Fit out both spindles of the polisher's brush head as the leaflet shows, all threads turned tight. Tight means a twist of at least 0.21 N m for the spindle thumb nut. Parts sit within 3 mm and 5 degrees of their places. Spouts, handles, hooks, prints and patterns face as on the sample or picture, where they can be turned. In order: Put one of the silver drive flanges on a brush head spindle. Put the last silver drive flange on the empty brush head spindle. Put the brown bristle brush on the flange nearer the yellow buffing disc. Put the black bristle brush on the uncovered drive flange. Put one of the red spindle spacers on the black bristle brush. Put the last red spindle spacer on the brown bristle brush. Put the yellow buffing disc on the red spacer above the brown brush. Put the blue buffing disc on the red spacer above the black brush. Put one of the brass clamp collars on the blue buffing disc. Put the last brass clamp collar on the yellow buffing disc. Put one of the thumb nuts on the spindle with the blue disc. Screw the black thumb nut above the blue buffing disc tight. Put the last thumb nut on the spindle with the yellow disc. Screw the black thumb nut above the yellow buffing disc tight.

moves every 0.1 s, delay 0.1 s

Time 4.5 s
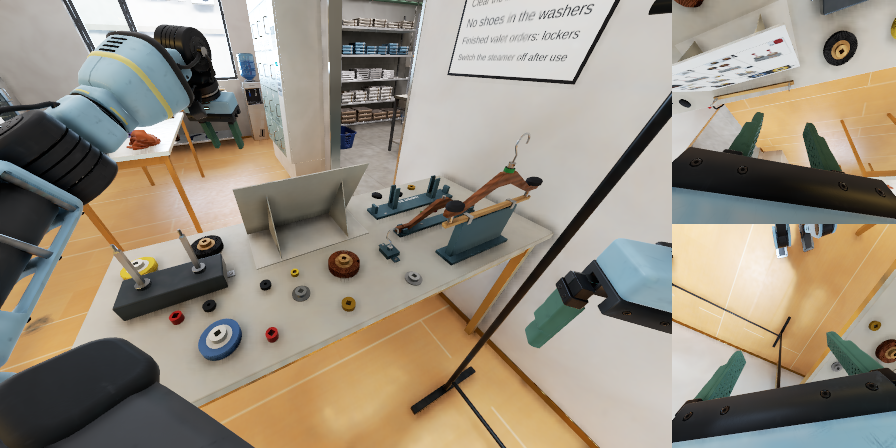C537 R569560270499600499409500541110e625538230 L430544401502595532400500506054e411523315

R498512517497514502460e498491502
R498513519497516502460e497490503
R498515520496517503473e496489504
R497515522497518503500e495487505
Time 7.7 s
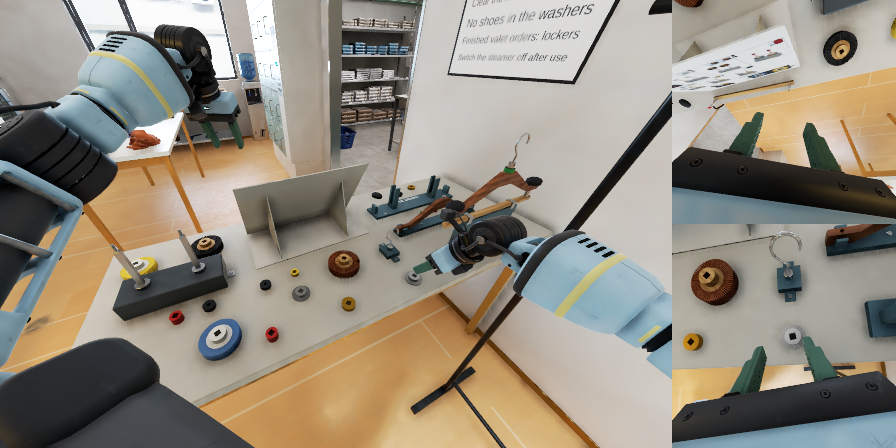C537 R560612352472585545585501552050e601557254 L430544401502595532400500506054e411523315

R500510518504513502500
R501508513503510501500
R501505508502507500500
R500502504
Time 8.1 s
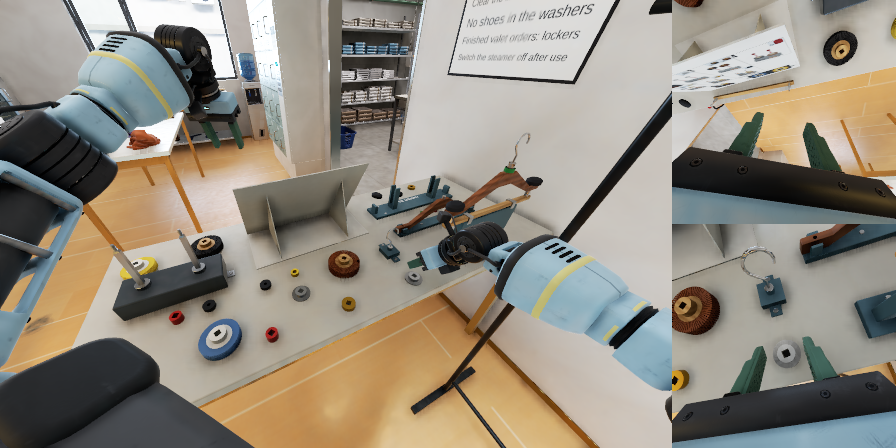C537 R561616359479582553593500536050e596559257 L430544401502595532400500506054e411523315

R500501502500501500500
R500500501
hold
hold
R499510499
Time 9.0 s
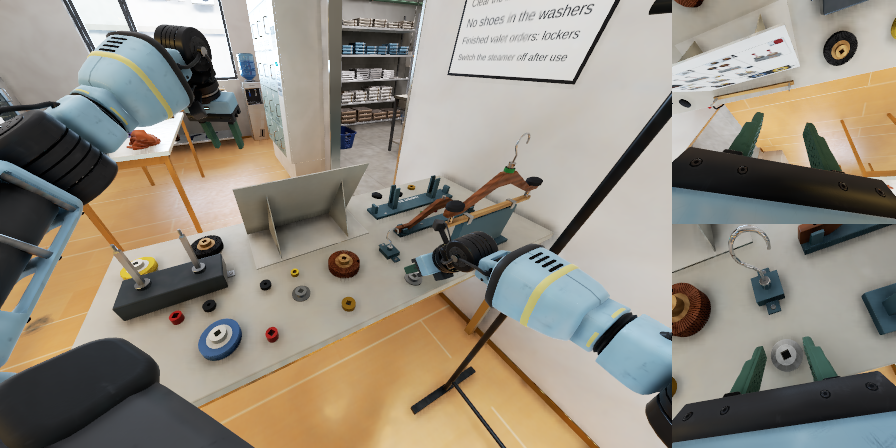C537 R559623359480582554594500534050e594563257 L430544401502595532400500506054e411523315

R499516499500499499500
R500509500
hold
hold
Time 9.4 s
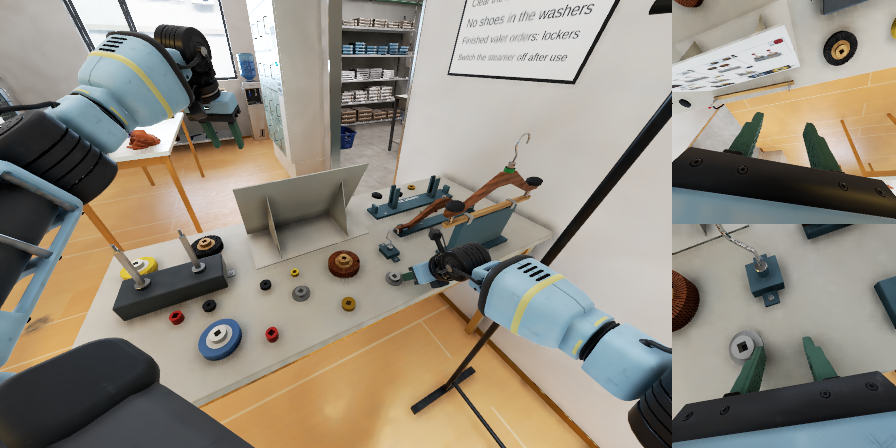C537 R559630359480582554594500535050e592566257 L430544401502595532400500506054e411523315

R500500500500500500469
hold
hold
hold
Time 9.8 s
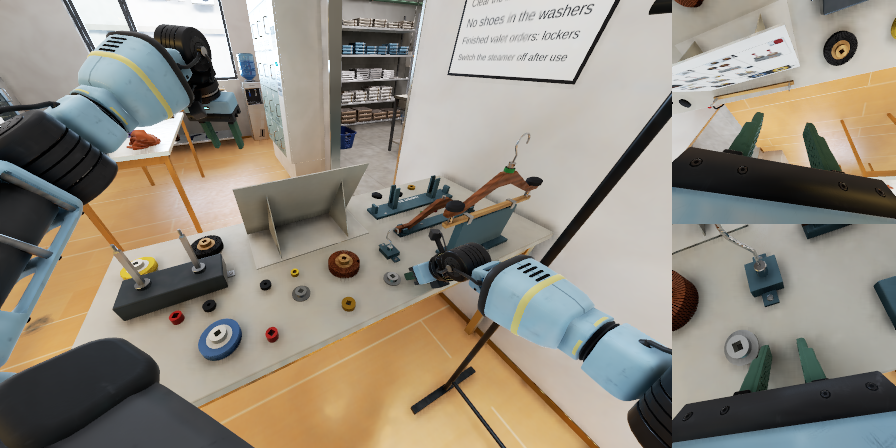C537 R559630359480582554594500535028e592566257 L430544401502595532400500506054e411523315

hold
hold
R499484500500500500531
R495469500
R483465500500501500500
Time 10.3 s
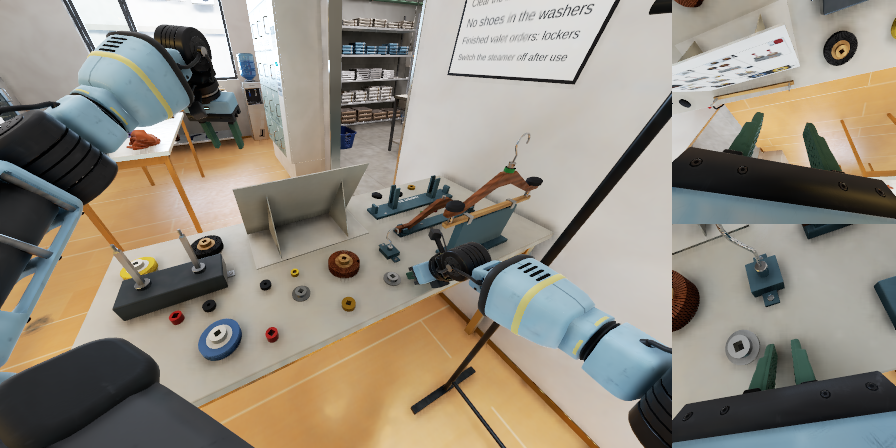C537 R559628358480582554594500535028e592565257 L430544401502595532400500506054e411523315

R469474499
R464486499500501501500
R470498499
R481503499
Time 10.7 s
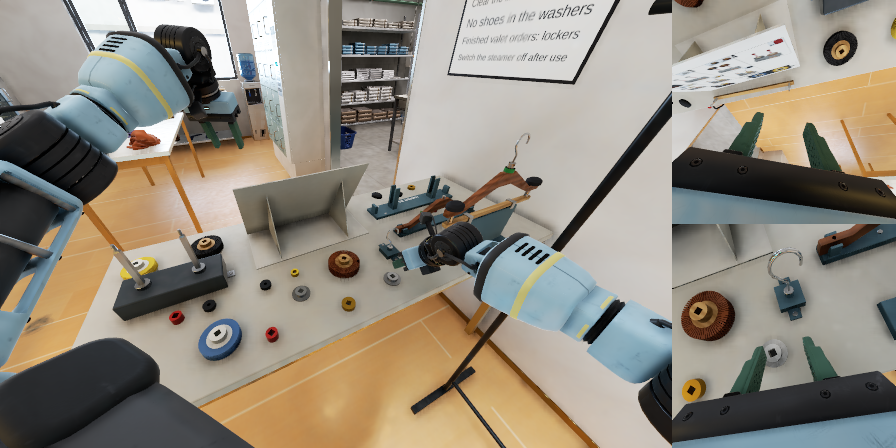C537 R548616359481582554594500534050e591559259 L430544401502595532400500506054e411523315

R492502500
R497500500
R499500500
hold
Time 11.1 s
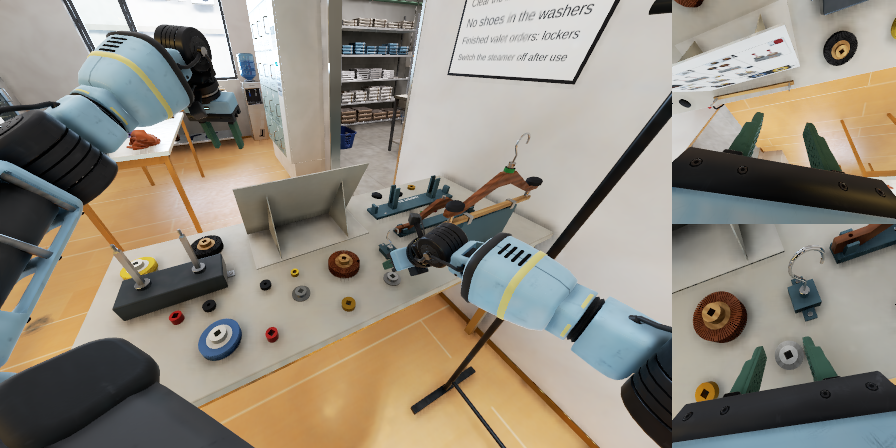C537 R543617358480582554594500534050e588560261 L430544401502595532400500506054e411523315

hold
R500511500
R501521500
R500524500500500499500
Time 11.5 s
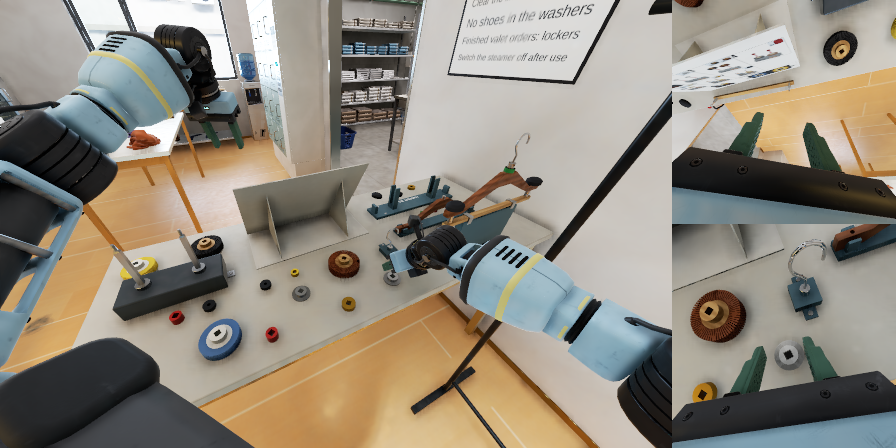C537 R543620358480582554594500534050e588561261 L430544401502595532400500506054e411523315

R500520500
R500517500
R500515500
R500509500
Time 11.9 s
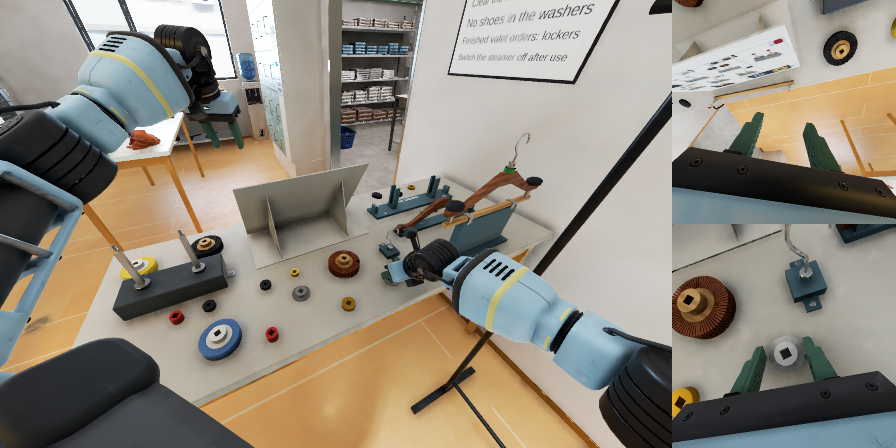C537 R543628358481582554594500534050e586565260 L430544401502595532400500506054e411523315

hold
hold
R500500500500500500469
hold
hold
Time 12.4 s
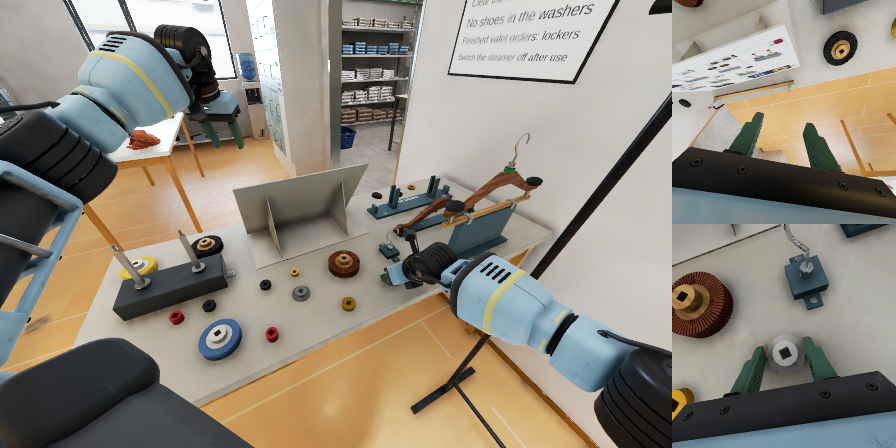C537 R543630358481582554594500534048e585567260 L430544401502595532400500506054e411523315

hold
hold
hold
R500485499 L507501494497495500500
R501470497 L515503486494490500500
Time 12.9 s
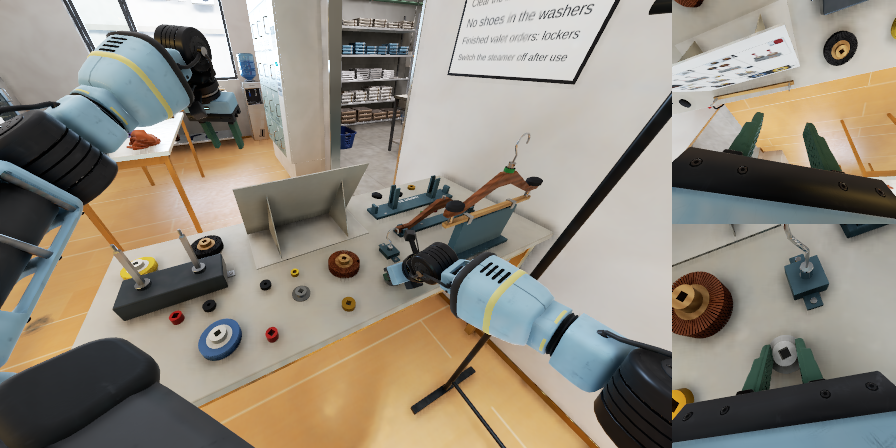C537 R543630358481582554594500534031e585567260 L430544401502595532400500506054e411523315

R504460488500499501500e524475495 L522503480492488500500
R506460477500498501500 L524504477491486500500
R508464467500496500500 L525504476490484499500
R509470460500495500500 L526505476490484498500
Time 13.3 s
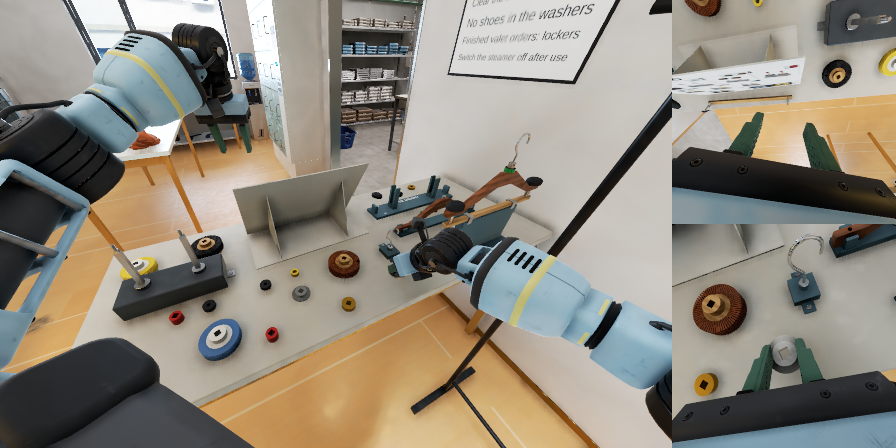C537 R544615353480582554594500535031e594558258 L438546393497598522401500489054e414523315

R510473458500495500500 L527505477491485497500e508498503
R510472457499495500500 L526504477491485497500e506495500
R510473457499494500500 L526504477491484496500e505494500
R510473457499494500500 L527505477491484496500e504493499
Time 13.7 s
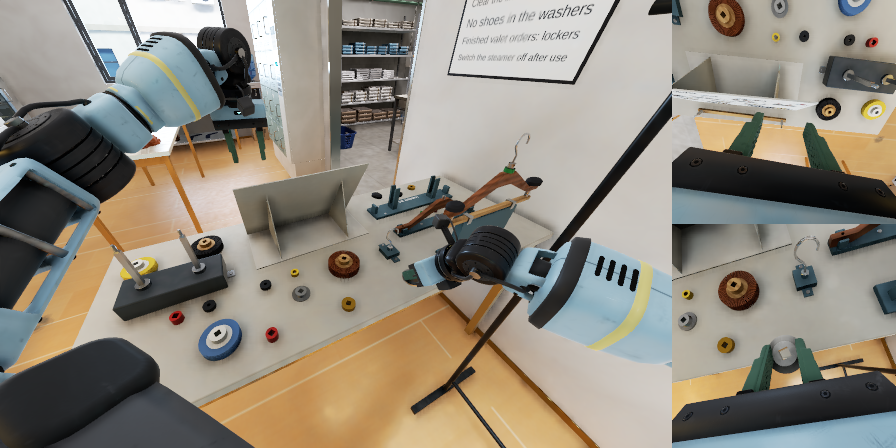C537 R548602336476582553591500541031e610551247 L449548383497600507406500466054e417522316

R510472458500495501500 L527507479491485495500e503494499
R510474457500495500500 L527511481491485495500e503499500
R510473457500494500500 L527515483492484495500
R510472457499494500500 L528517485492484494500
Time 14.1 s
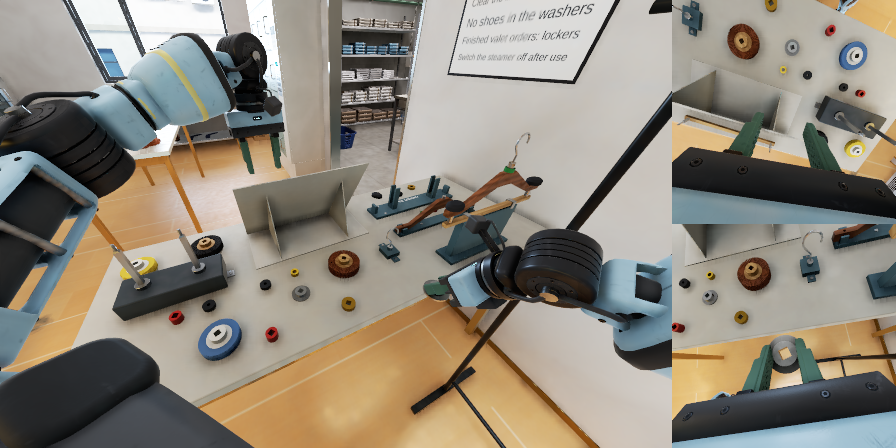C537 R553591318472582551588500548031e622545234 L461551374503600494416500446054e418520316

R510473457499495500500 L528522487492484493500
R510474459499495500500 L529524490493484493500
R508479466500496500500 L529528493494484493500
R506484475500497500500 L529531495494485492500
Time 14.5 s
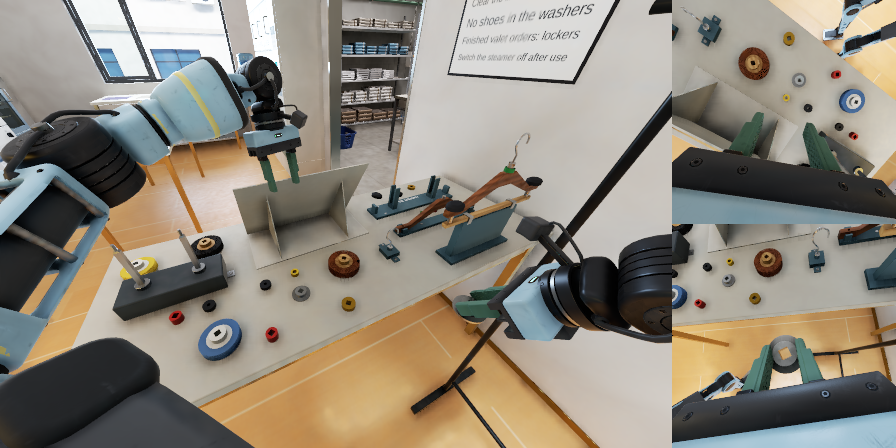C537 R557579300469582548584500554031e630540220 L473560368515598485431499427054e419526318

R503490485 L529535497495485492500
R502495493e502495493 L529539500495484492500
R501499498500499500500e501495496 L529542502496484492500
Re500498499 L529544503497484492500
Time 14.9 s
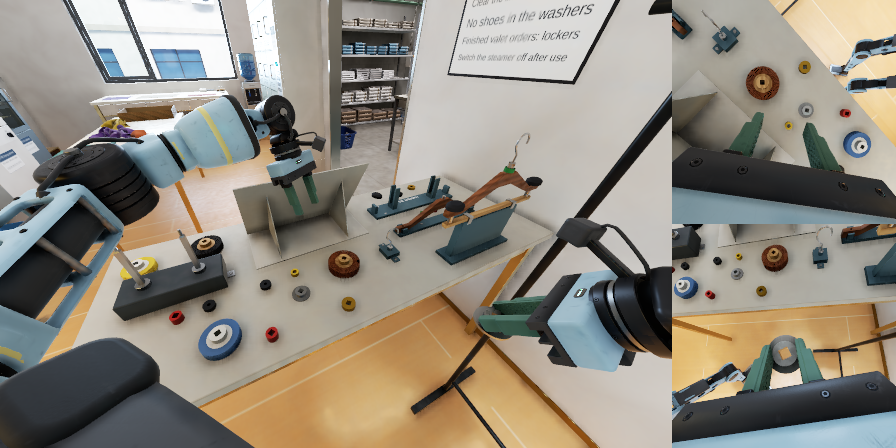C537 R559575292468582547582500557031e632538213 L486575367530594482450499413054e419535319

L529544504497484491500
L528546505497485491500
L528544506498485491500
L527544505499485492500
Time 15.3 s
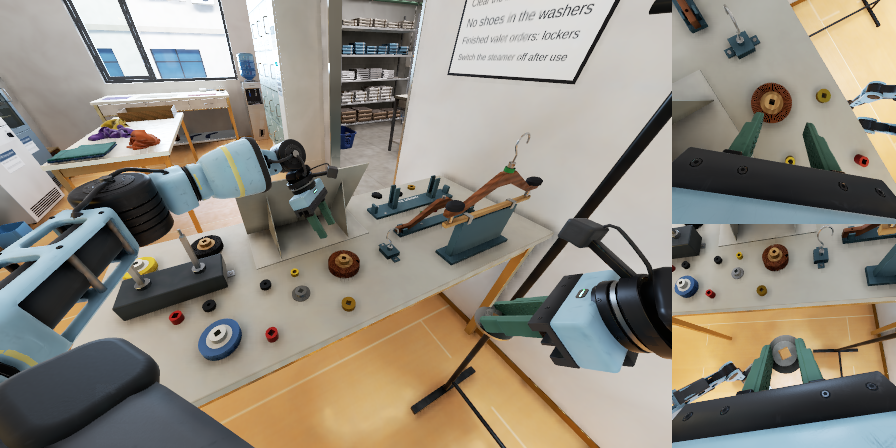C537 R559574292467582547582500557031e632537213 L498594368545588486471499404054e421545320

L523536505500487493500
L517526504500490494500
L510515502500494496500
L505507501
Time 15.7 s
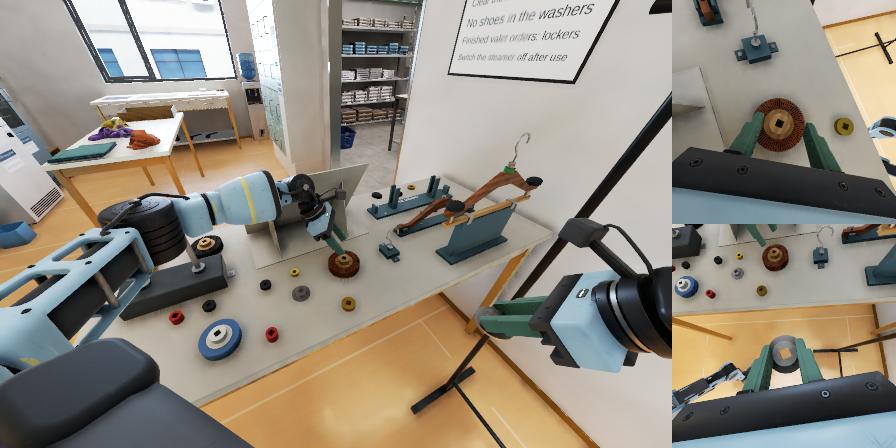C537 R559574292467582547582500557031e632537213 L508610370556583494490500400054e423555320

hold
L500501500
hold
hold
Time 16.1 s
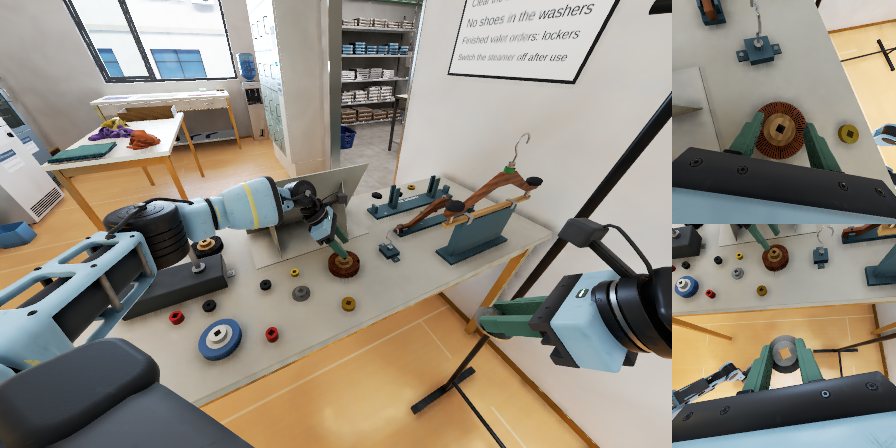C537 R559574292467582547582500557031e632537213 L510612371557582495492500400054e424556319

L501509500500499500500
L502517500
L502519499
L501516500
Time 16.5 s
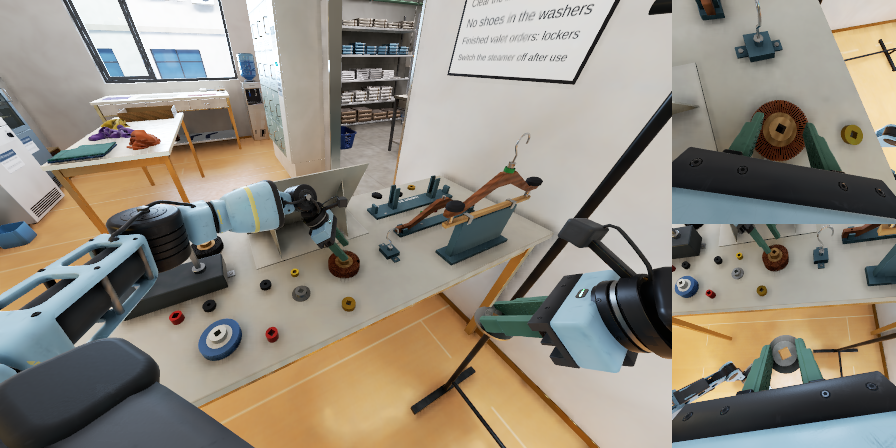C537 R559574292467582547582500557031e632537213 L510615371557582496493500400054e424558319

L500515500
L500513500
L500508500
hold
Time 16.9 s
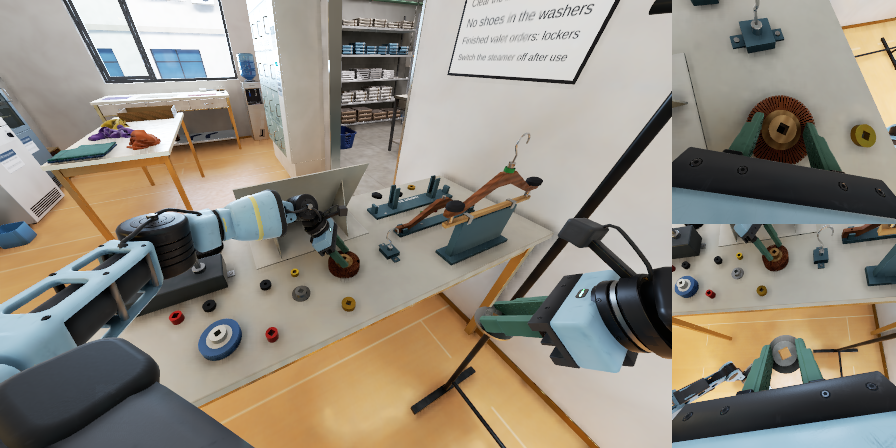C537 R559574292467582547582500557031e632537213 L510622370557582496493500400054e426562319

hold
L500500500500500500469
hold
hold
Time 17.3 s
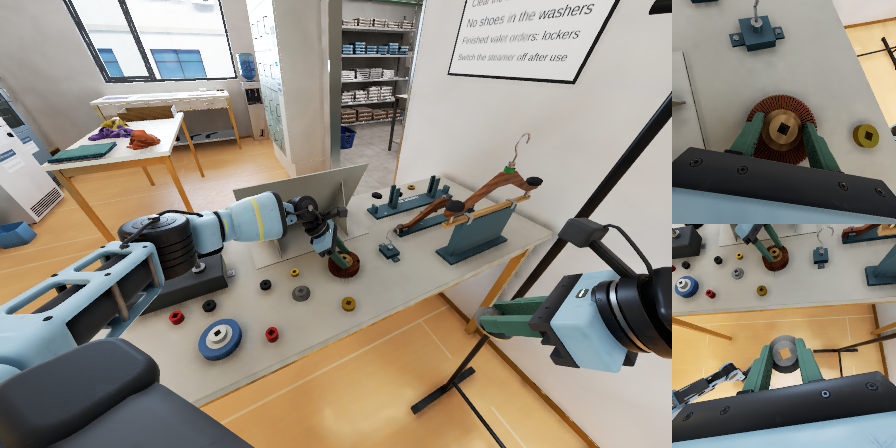C537 R559574292467582547582500557031e632537213 L510622370557582496493500400046e426562319

hold
hold
hold
R499499499 L500484498
R499499499499499500500 L500469495
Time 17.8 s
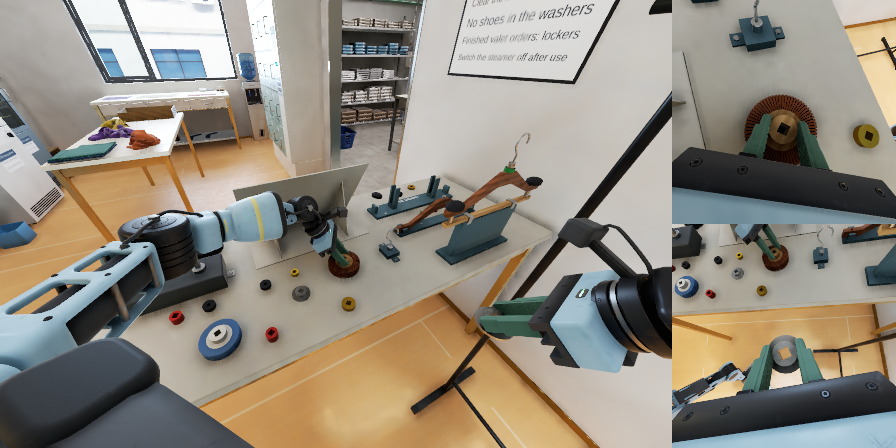C537 R559574292467582547582500557031e632537213 L510622370557582496493500400034e426562319

L500459486501502500500
L500460473500504500500
L501463462500506500500
L501469456499507500500e477482495
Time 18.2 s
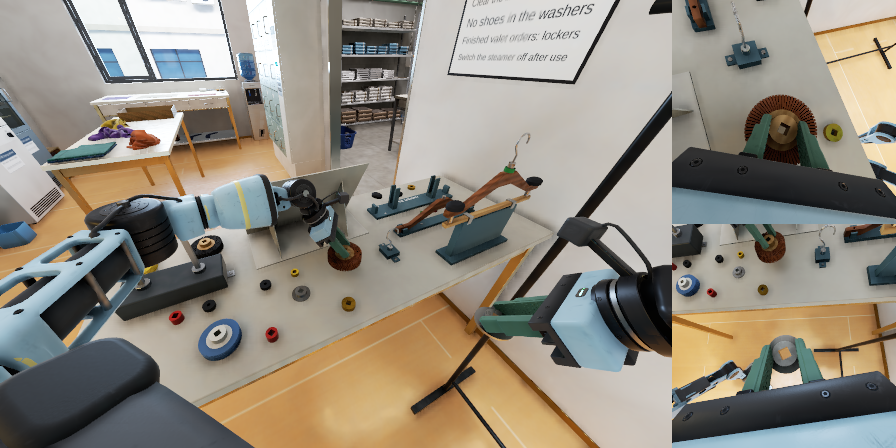C537 R559574292467582546582500558031e632537213 L510605362557582494489501401034e419554319

L501472454499507500500
L502472454499507500500
L502472453500507500500
L501471453500507500500
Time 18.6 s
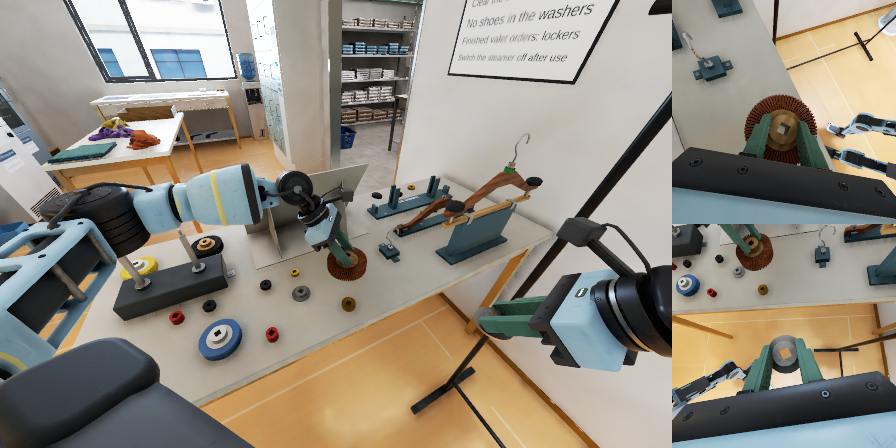C537 R559574292467582546582500558031e632537213 L511593343556582489479500402034e410548317

L501471453499507500500
L501472454499507500500e492486497
L502472454499506500500e495485498
L502471454499506500500e496485498
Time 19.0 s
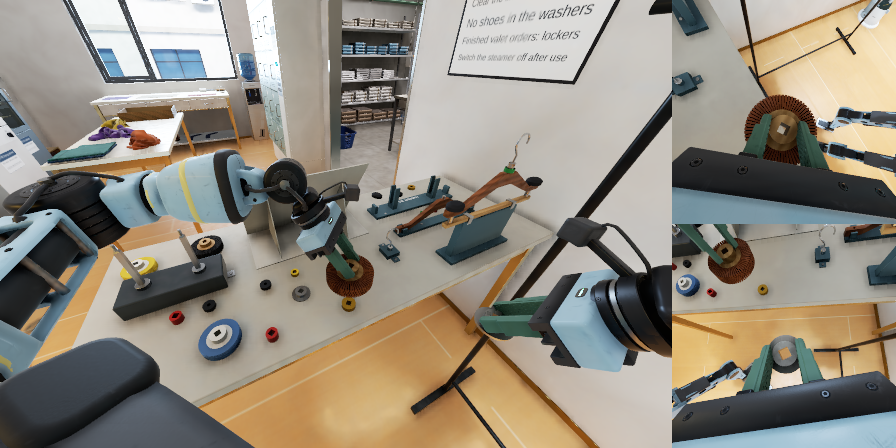C537 R559574292467582546582500558031e632537213 L511581322554582483470501405034e406542315

L501471453500507500500
L501472455500507499500
L501479463499506500500
L501483473499504500500
